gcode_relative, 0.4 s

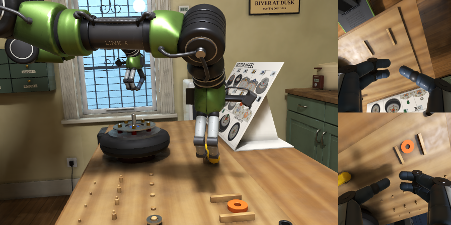R 604 -278 97, -1 0 -100, -37 -93 0, 16, tips 0 -17 130, 12 16 131, -12 16 130. L 444 359 169, 0 0 -100, 49 87 0, 16, tips 0 17 129, 12 -16 131, -12 -16 131. Base. Camera 486 -800 284, 7 98 -18, 100 -8 -4

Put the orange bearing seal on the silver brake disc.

T1 G91 G1 X11.1 Y-19.4 Z-9.0 A0.0 B-0.3 C-16.3 S16.3
T2 G91 G1 X0.0 Y0.0 Z0.0 A0.0 B0.0 C0.0 S16.2
